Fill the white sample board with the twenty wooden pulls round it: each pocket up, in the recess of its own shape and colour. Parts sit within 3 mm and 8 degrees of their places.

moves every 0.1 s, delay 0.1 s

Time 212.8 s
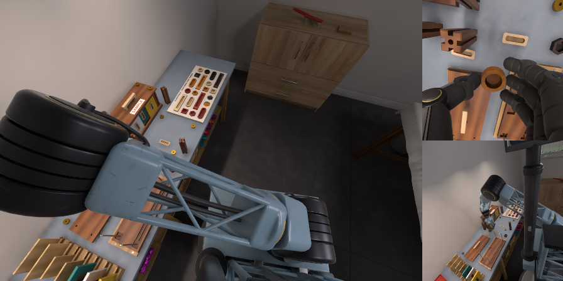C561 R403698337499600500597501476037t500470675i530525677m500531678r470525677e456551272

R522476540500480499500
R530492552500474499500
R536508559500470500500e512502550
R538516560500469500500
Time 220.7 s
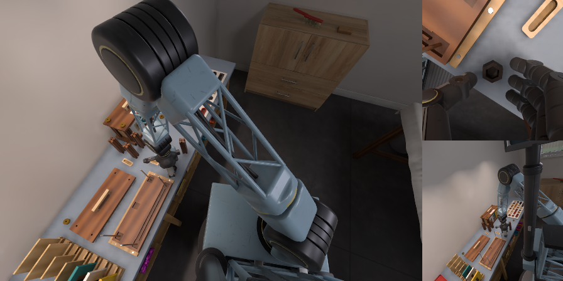C561 R448725335500600500472500596050t500463676i530535678m500536678r470535678e477546312

hold
hold
R500503500
R500507500
R500510500500501500500
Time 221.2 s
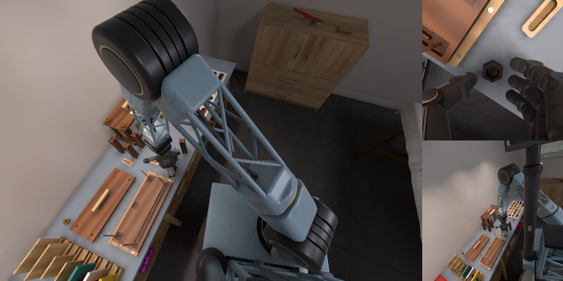C561 R448725335500600500472500596050t500463676i530535678m500536678r470535678e477546313

R500512499
R500511499
R500511500
R500508500
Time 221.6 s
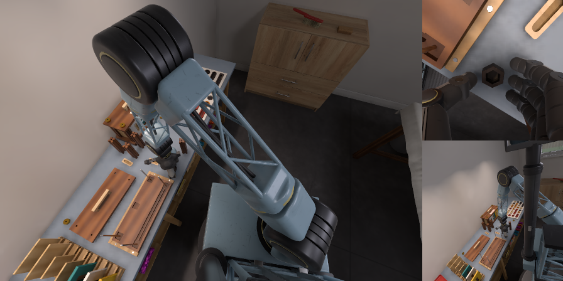C561 R448730335500600500473500596050t500463676i530535678m500536678r470535678e474549314

R501505500
R500502500
hold
hold
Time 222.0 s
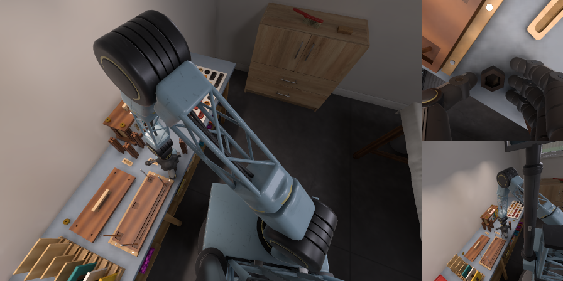C561 R448732335500600500473500596050t500463676i530535678m500536678r470535678e473551315

hold
Rt500501500i500498500m500499500r500499500
R501499500t500505500i500495500m500495500r500496500
Rt500508500i500491500m500492500r500492500
Rt500510500i500495500m500489500r500490500
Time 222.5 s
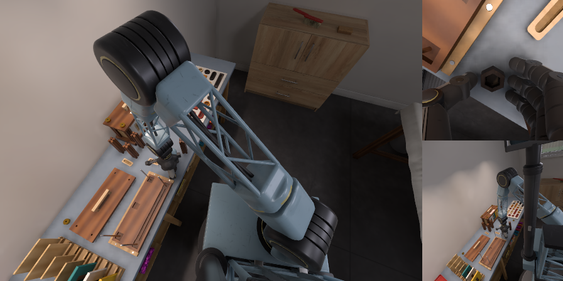C561 R448732335500600500473500596046t500465676i530532678m500534678r470533678e473551315

Rt500504500i500495500m500496500r500496500
Rt500504500i500496500m500496500r500496500
Rt500501500i500499500m500499500r500501501
Rt500504499i500498499m500497499r500499500
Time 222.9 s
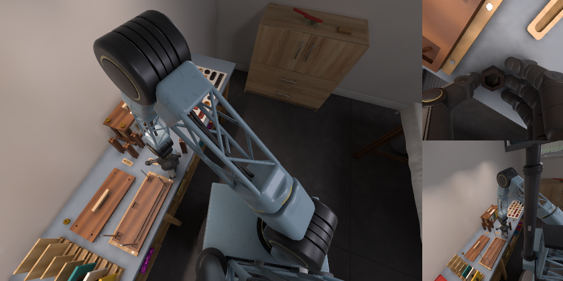C561 R448732335500600500473500596035t500470676i530526678m500529678r470526678e473551315

R500498500t500506498i500498499m500496499r500499499
R500489500r500498499
R498480502500499500500t500507499i500498500m500495499r500498500
R493478512500496500500t500506499m500494499
R486484526500492500500t500505499r500499500
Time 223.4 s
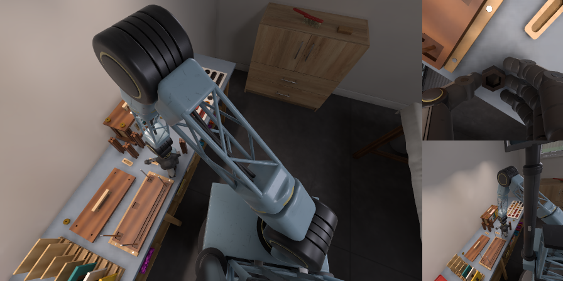C561 R448728335500600500472500596034t500472675i530524677m500529678r470525677e475548314

R480488544500486500500t500505499i500499500m500492498r500498500
R477490557500480500500i500499500m500491498
R478489566500476500500
R481490570500475500500
